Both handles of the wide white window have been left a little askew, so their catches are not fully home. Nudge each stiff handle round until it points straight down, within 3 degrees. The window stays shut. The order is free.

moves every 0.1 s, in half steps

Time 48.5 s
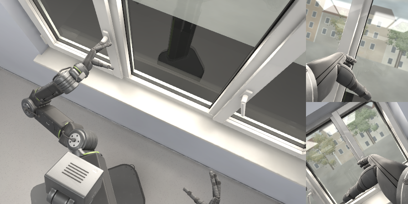C567 R543683257454515587585479548080t513490603i518589604m503590605r489590602l476588586e535749173 L462684378591534525511538408080t513510603i518411604m503411605r489410602l476412586e371732341

R497498497 L497498497
R498500499
R500502500499500497500 L496500499502500501500
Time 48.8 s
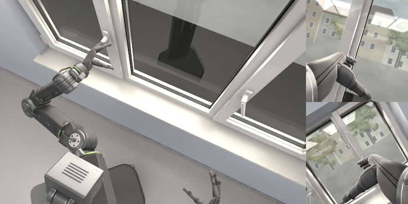C567 R543683257454516587585479548080t513490603i518589604m503590605r489590602l476588586e535749173 L462684378591534525511538408080t513510603i518411604m503411605r489410602l476412586e371732341

R510506508498502495500 L490502503502502505500
R521512518493504491500 L480502508507504509500
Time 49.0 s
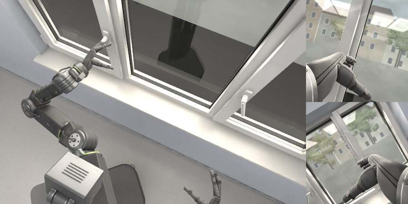C567 R544684258455517587585478548080t513490603i518589604m503590605r489590602l476588586e536749173 L461684379590535525510539409080t513510603i518411604m503411605r489410602l476412586e371733341

R539524533489508483500 L467506515511506517500
R558536551484512475500 L453512523517508523500
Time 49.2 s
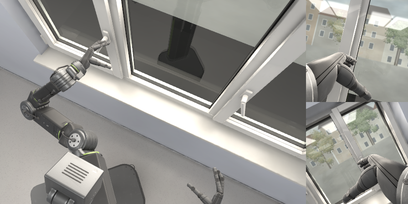C567 R549687262458523588585475547080t513490603i518589604m503590605r489590602l476588586e536748174 L458685380589539525506543410080t513510603i518411604m503411605r489410602l476412586e370733339

R577548569476516466500 L440520531521510531500e488532468
R592556585472518460500 L429528538527514537500e501546479
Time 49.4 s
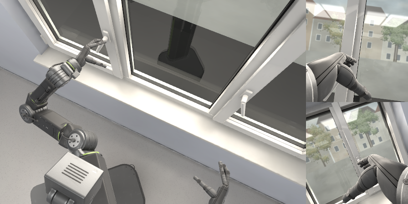C567 R556691268465533587584470545080t513490603i518589604m503590605r489590602l476588586e538747177 L453687383585546525499549413080t513510603i518411604m503411605r489410602l476412586e369736336

R605564596467520456500 L420540543528516544500e512558491
R612570603466522453500 L417550546530516547500e517556495
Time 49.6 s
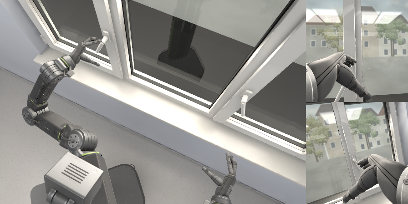C567 R563696274472543586583465544080t513490603i518589604m503590605r489590602l476588586e540745182 L448690386581552525490554417080t513510603i518411604m503411605r489410602l476412586e369741335

R615572606465524451500 L417558546531516548500e510546489
R613574603465524451500 L416564544531516548500e506536483
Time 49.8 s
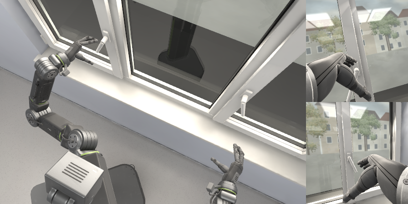C567 R577704286487557581579457543080t513490603i518589604m503590605r489590602l476588586e542743189 L439697392573563527475561424080t513510603i518411604m503410605r489410602l476412586e371745334

R608572599467524452500 L417568540531516548500
R602568593469522452500 L420572537530516545500
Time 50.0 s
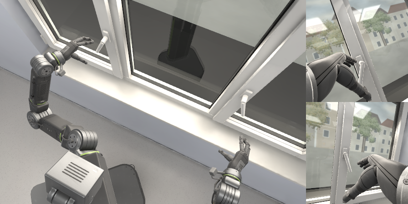C567 R587711295501566575575450543080t513490603i518589604m503590605r489590602l476588586e543740196 L431704396565570530463563432080t513510603i518411604m503410605r489410602l476412586e371748332

R594560586471520457500 L430570534527514542500
R584554578474518461500 L438568530523512536500e495512479
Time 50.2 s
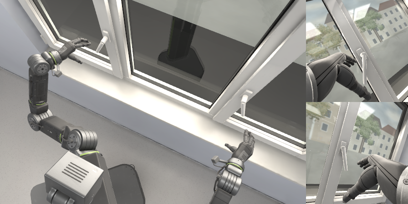C567 R596717302513572568571445544080t513490603i518589604m503590605r489590602l476588586e544738203 L425710400558575533452563439080t513510603i518411604m503410605r489410602l476412586e371751330

R570546564479516469500 L448558526519510530500e494508481
R556538550484514475500e496474556 L457550518516508525500
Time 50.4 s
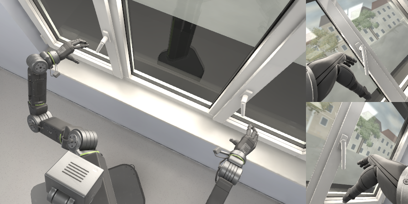C567 R601720307521574564569442544080t513490603i518589604m503590605r489590602l476588586e543736210 L421714402553577535447562443080t513510603i518411604m503410605r489410602l476412586e371751328

R540526536488510481500e498470540 L468536512512506519500
R528516523491508484500e500474530 L476526506508504514500
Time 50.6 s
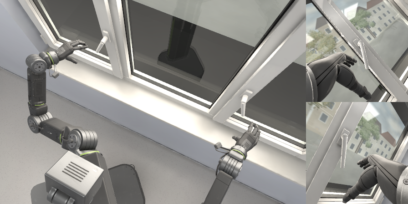C567 R605723311527575560566440545080t513490603i518589604m503590605r489590602l476588586e543733214 L418718403549579537442561447080t513510603i518411604m503410605r489410602l476412586e371752327

R517510513e500480517 L484516503505502508500
R511504504e501484509 L491508501
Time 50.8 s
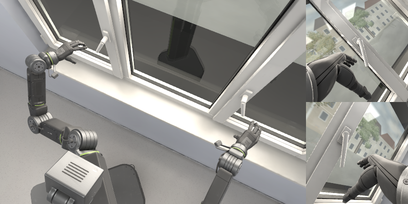C567 R607724313531576558565439545080t513490603i518589604m503590605r489590602l476588586e543731215 L417720404547580538439560448080t513510603i518411604m503410605r489410602l476412586e371753327

R504502499499502497500e501488503
R501498498
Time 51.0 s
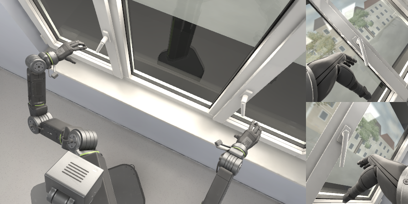C567 R608724313532576557565439545080t513490603i518589604m503590605r489590602l476588586e543730216 L416721404547580538439560449080t513510603i518411604m503410605r489410602l476412586e371753327

hold
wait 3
R498498495 L498498495
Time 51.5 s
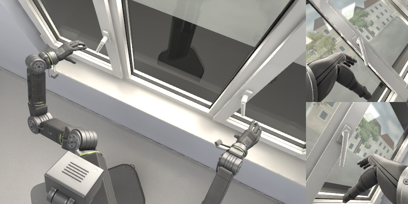C567 R608724313532576557565438545080t513490603i518589604m503590605r489590602l476588586e543730215 L416721404546580538439560449080t513510603i518411604m503410605r489410602l476412586e371753327

R496496492 L496496492
hold
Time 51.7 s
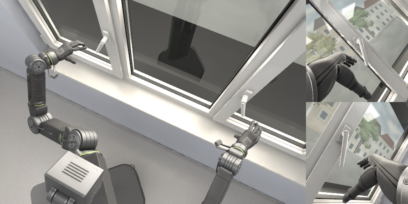C567 R608724313532576557565438545080t513490603i518589604m503590605r489590602l476588586e543730215 L416721404546580538439560449080t513510603i518411604m503410605r489410602l476412586e371753327

hold
hold
hold
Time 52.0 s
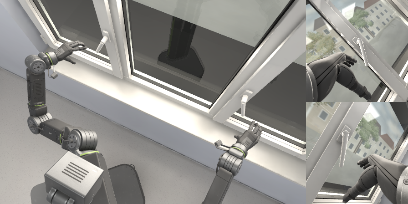C567 R608724312532576557565438545080t513490603i518589604m503590605r489590602l476588586e543730215 L416720404546580538439560449080t513510603i518411604m503410605r489410602l476412586e371753327

R499506508 L505504504
R500514517e496494516 L513512511502502501500
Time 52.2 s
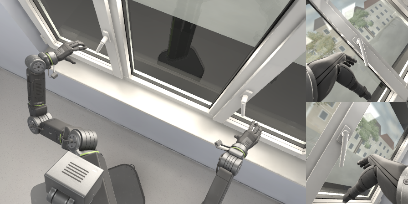C567 R608724313532576557565438545080t513490603i518589604m503590605r489590602l476588586e543730215 L416721404546580538439560449080t513510603i518411604m503410605r489410602l476412586e371753327

R504524531e493490530 L522522521
R508532543e487490542 L528528529
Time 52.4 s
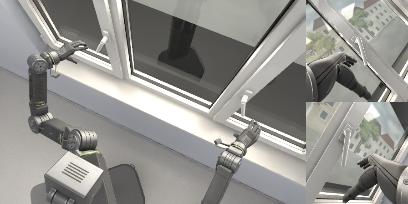C567 R608726315532576557565438545080t513490603i518589604m503590605r489590602l476588586e543729217 L418722406547580538438560450080t513510603i518411604m503410605r489410602l476412586e371753328

R507536550 L533532531
R500534551 L536532528
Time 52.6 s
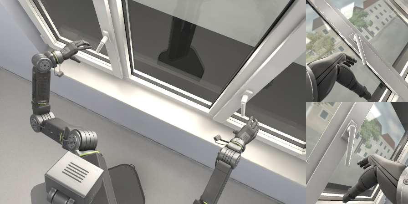C567 R609730320532576557565438545080t513490603i518589604m503590605r489590602l476588586e542728222 L421725409547580538438560450080t513510603i518411604m503410605r489410602l476412586e372754329

R489526541 L537528516
R478518530 L535520502
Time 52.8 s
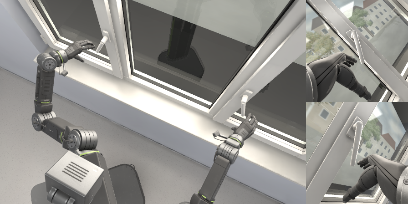C567 R609733325532576557565439545080t513490603i518589604m503590605r489590602l476588586e540728227 L425728412547580538438560450080t513510603i518411604m503410605r489410602l476412586e373755330

R472512519 L536512490
R470506512 L534510483
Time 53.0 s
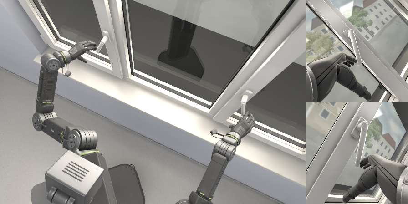C567 R608734327532576557565439545080t513490603i518589604m503590605r489590602l476588586e540730228 L427730412546580538438560450080t513510603i518411604m503410605r489410602l476412586e374756330

R468506512 L535512481
R462508516i503496502 L535518479i502500500
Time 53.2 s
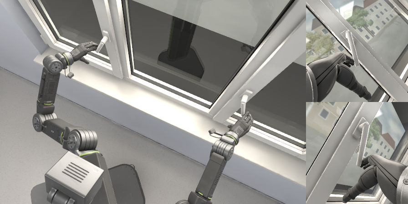C567 R606734327533576557565439544080t513490603i513594602m503590605r489590602l476588586e539730228 L430730410547579539439561449080t513510603i512410604m503410605r489410602l476412586e374757329

R459512519501496498500i505493503 L540520478499502502500i506500501
R454512521i508489505 L542520479i507500501
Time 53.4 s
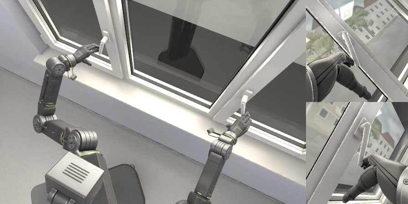C567 R604736328532576557567439543080t513490603i509598599m501592605r489590602l476588586e539732228 L434732408547579539440561449080t513510603i510411604m502411605r489410602l476412586e374758328

R451510523i509486507 L539516480i508500501e506510500
R451508524i510484508 L537514481i509500501e515518506
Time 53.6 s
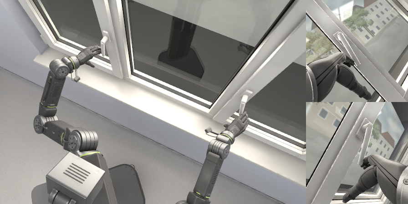C567 R602737329532575558567439543080t513490603i509598599m501592605r489590602l476588586e539734228 L437733407547579539440561448080t513510603i511411604m502411605r489410602l476412586e374759327

R453504523i511482508 L531510484i510500501e516516510
R458502523i512480508 L526506486i511500501
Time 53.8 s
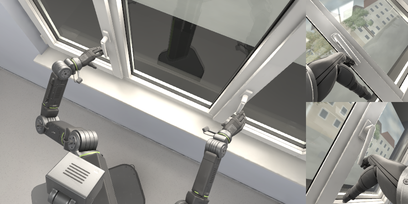C567 R600737330532575558567439543080t513490603i510596600m501590605r489590602l476588586e539735228 L440734406547579539440561448080t513510603i512411604m502411605r489410602l476412586e376761328

R461500520i512480508 L524504487i511500501
R464500517i512480507 L521504489i512500501
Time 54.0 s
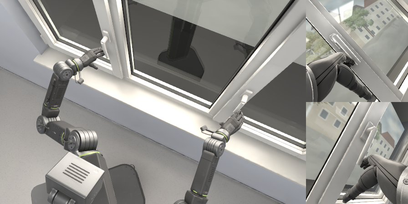C567 R598737331532575558567439542080t513490603i511594602m502589605r489590602l476588586e538735228 L440734405547579539441561448080t513510603i512411604m502410605r489410602l476412586e376761328

R469500514i512481506 L521504489
R476502514i512482505 L521502489i514501501
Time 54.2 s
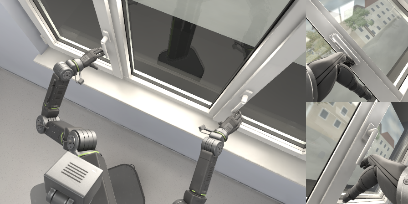C567 R596737331532575558567439542080t513490603i511591603m502589605r489590602l476588586e538736228 L441735405547579539441561447080t513510603i511411604m502410605r489410602l476412586e376761328

Ri513482505 Li516501501
R477500515 L519502490i517500501
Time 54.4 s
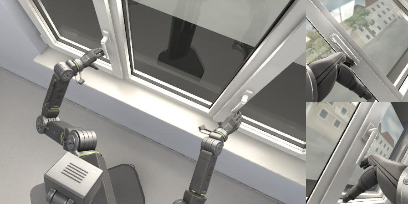C567 R596737331532575558568439542080t513490603i512590603m502589605r489590602l476588586e538736229 L441734405548579539442562447080t513510603i510412604m501411605r489410602l476412586e376761328

Ri514482505 Li518500501
Ri515482505 Li520500501
Ri515481505 Li521501501
R480500514i516480505 Li522501501
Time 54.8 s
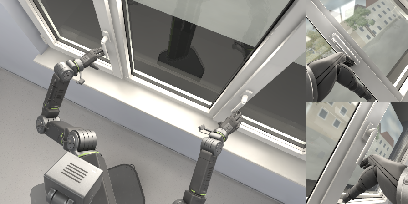C567 R596737331532575558568439541080t513489603i512590603m502589605r489590602l476588586e538736228 L441734405548579539443562446080t513510603i510411603m501411605r489410602l476412586e376761328

R487500512i516480505 L510504495i523501501
R497500508i517480505 L503502503i524501500m501500500
